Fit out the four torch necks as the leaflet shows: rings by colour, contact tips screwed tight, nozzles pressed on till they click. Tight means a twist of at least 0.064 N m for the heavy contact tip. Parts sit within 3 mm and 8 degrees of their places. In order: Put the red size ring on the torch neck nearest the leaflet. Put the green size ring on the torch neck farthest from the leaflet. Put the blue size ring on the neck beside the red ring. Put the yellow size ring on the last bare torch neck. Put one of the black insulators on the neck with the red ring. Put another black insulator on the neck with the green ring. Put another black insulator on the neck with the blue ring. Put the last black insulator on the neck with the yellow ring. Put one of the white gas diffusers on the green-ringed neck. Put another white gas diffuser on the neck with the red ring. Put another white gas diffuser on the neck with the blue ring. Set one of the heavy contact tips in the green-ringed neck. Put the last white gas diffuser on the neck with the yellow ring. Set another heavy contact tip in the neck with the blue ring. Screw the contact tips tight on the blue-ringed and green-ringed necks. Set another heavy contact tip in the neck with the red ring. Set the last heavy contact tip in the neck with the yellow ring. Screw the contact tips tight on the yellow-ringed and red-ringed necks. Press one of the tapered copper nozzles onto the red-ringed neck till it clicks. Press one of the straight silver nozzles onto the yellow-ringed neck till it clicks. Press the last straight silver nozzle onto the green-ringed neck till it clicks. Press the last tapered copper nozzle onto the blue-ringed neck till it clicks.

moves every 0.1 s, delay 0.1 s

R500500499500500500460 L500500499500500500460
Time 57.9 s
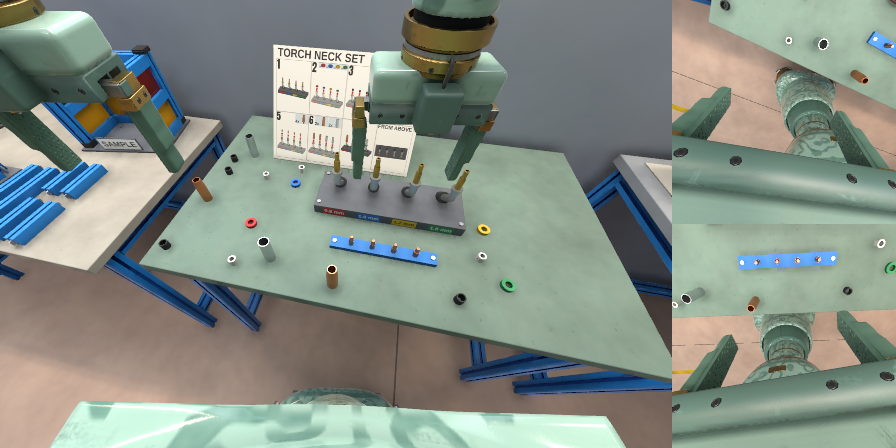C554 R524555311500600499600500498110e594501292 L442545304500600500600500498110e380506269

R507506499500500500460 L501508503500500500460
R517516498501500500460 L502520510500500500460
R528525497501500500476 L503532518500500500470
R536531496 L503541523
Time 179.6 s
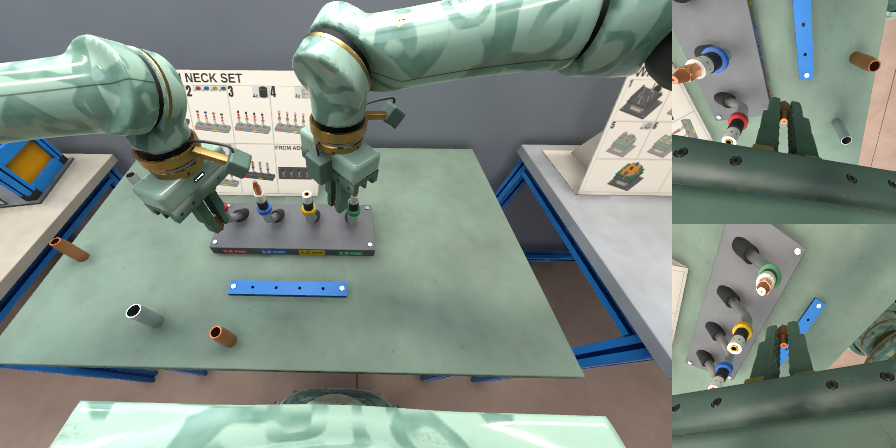C554 R502580321500600500574500433010e572512303 L452582312500600500473500404010e385528284

R472482520500448500500 L491484518500443501500
R472486515501456500500 L491486518500443501500
R477489510501467500500 L491488518501443500500
R487494505501482500500 L491489518501442500500
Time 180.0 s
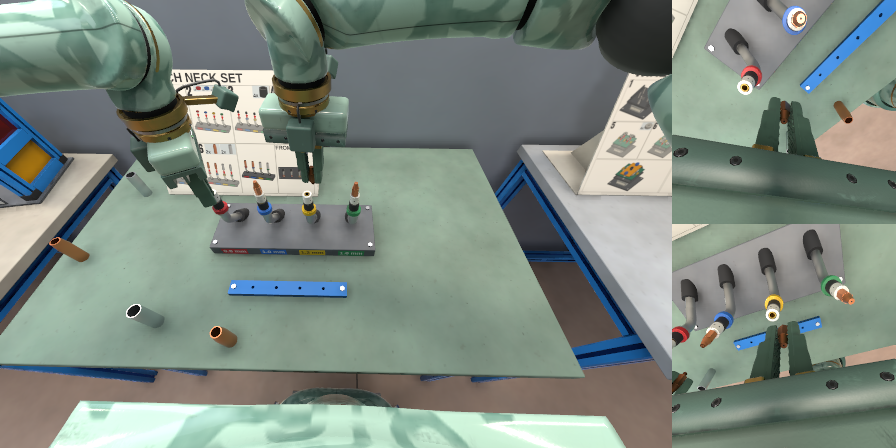C554 R491573328500600500600500496010e559508302 L448575320500600500555500416010e386519283

R495498501 L491490518500442500500
L492491518500444500500
L493492516501449501500
L495494510501468500500
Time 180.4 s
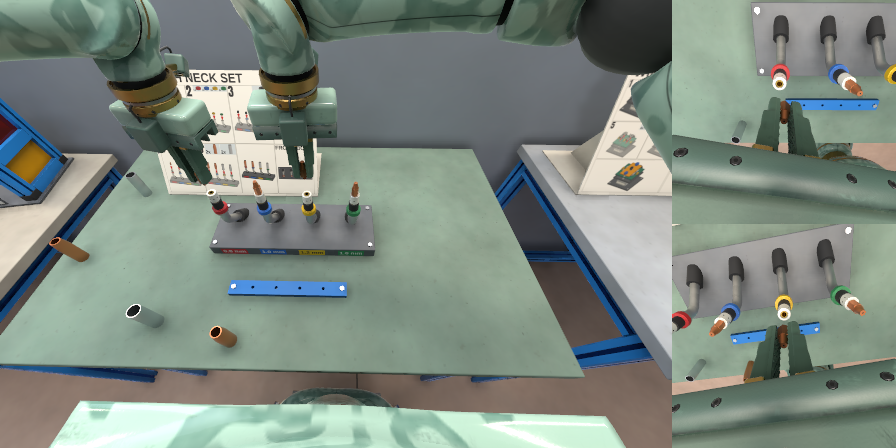C554 R488572329500600500600500506010e555508302 L444571328500600500599500486010e387513282

L498497503500488500500
L500499499500498500500
hold
R501501499 L500501500
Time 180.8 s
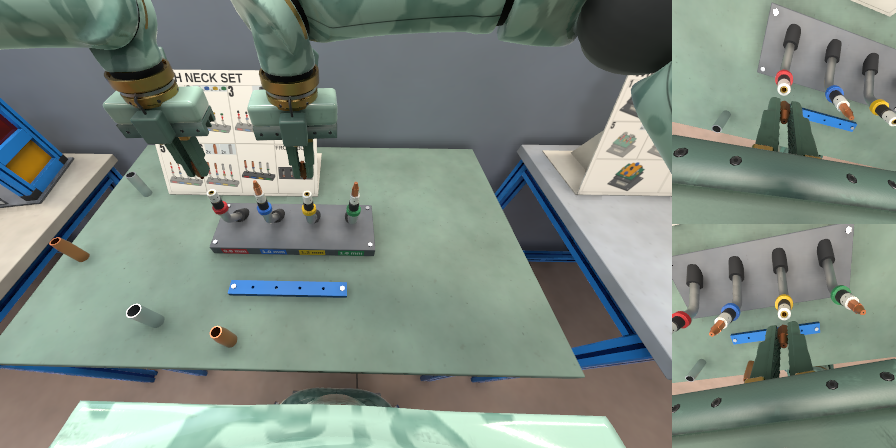C554 R488572329500600500600500506010e555508302 L444570329500600500600500505010e389510282

R500508499 L500509500
R500516500 L499516500
R500518500 L499518500
R500515500 L500516500
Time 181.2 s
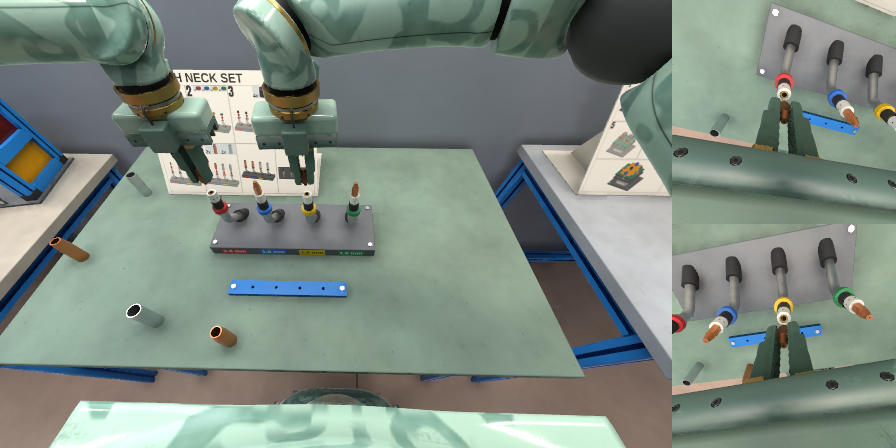C554 R488576329500600500600500506010e555510303 L443575330500600500600500505010e388512283

R500511499 L501511499
R500507499 L500507499
R500506499 L500505499
R500505499 L500506499
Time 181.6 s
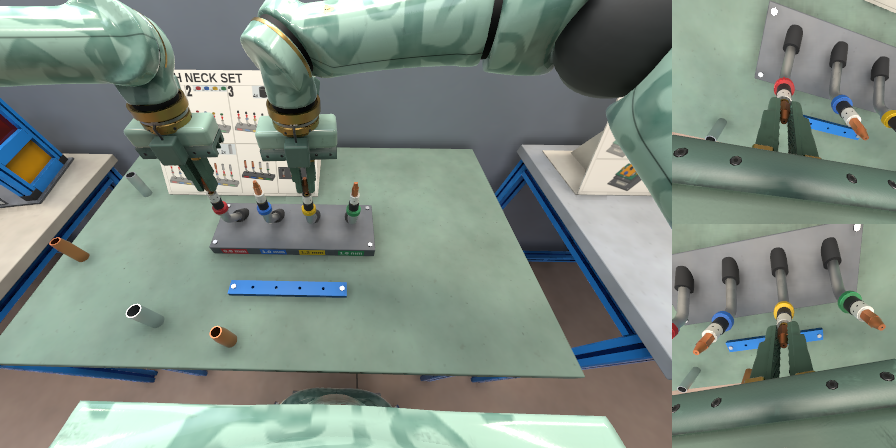C554 R488581329500600500600500506010e555513304 L443579330500600500600500505010e388515284

R500503500
R500502500
hold
hold
R500501500500522500500 L500502500500522500500
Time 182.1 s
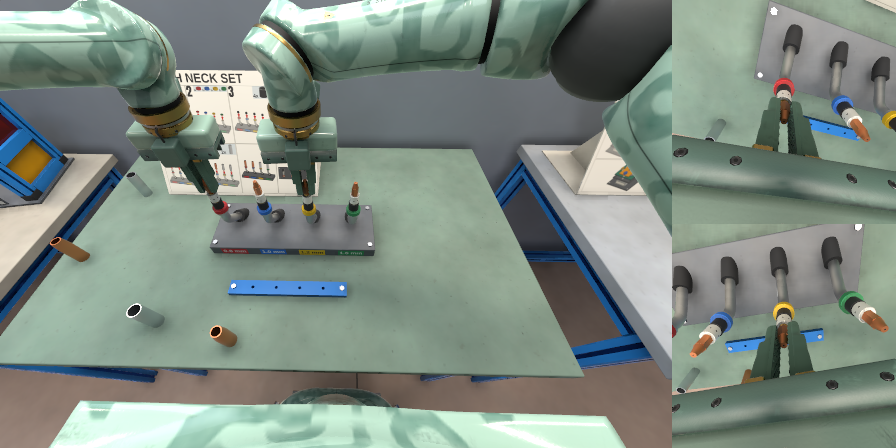C554 R488582329500600500600500506010e555514304 L443580330500600500600500505010e388515284

R500501500500545500500 L500501499500545500500
R500501500500555501500 L501501499500555500500
R500501500500556501500 L501501499500556500500
R500501500500556500500 L501501499500556500500
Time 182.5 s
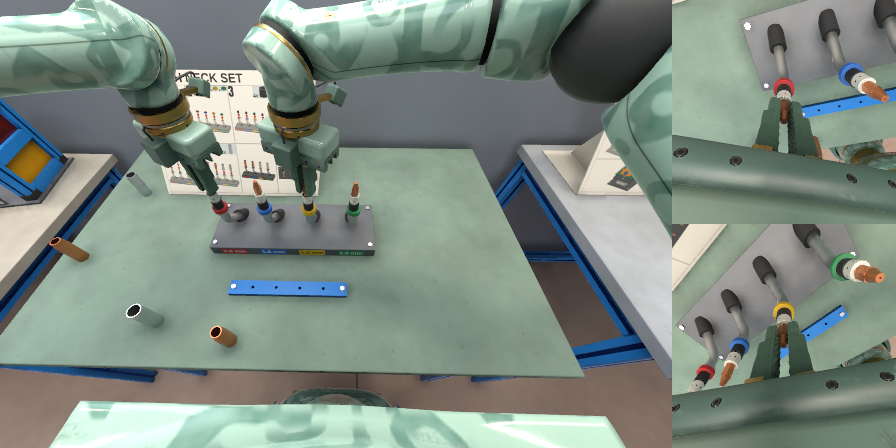C554 R488582329500600500584500446010e555514304 L444580330500600500584500445010e387519284

R500501500500556500500 L501501499500556500500
R500501500500556501500e503506502 L501501499500556500500
R500501500500556501500 L501501499500556500500e500510502
R500501500500556500500 L501501499500556500500
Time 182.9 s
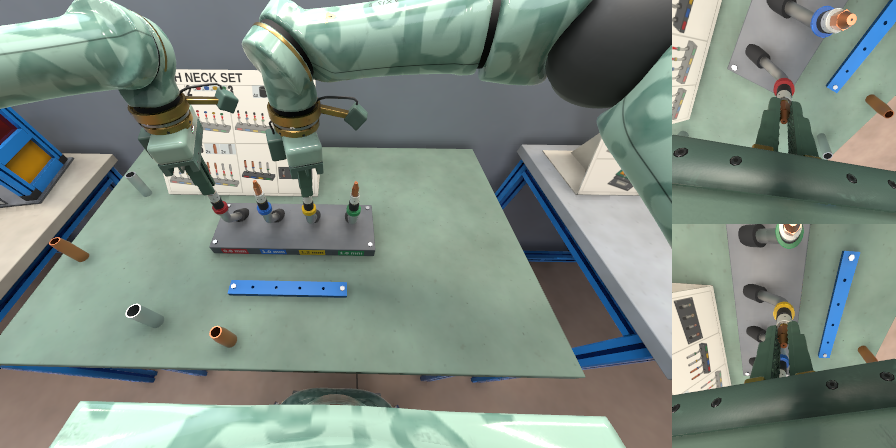C554 R488582329500600500518500402010e555515305 L444580330500600500517500401010e386524285

R500501500500556500500 L501501498500556500500
R500501500500556501500 L501501498500556500500
R500501500500556500500e502508502 L501501498500556500500
R501501501500556500500 L501501498500556500500
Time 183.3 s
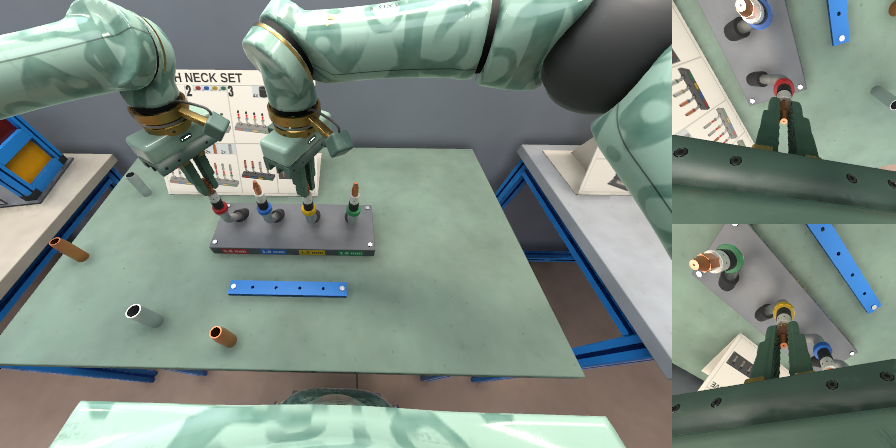C554 R488582329500600500440500420010e556517305 L443580330500600500439500420010e386529285

R501501501500556501500 L501501498500557500500
R501501500500556500500 L501501498500557500500
R501501500500556500500 L501501498499556500500
R501501500500556500500 L500501498499556500500
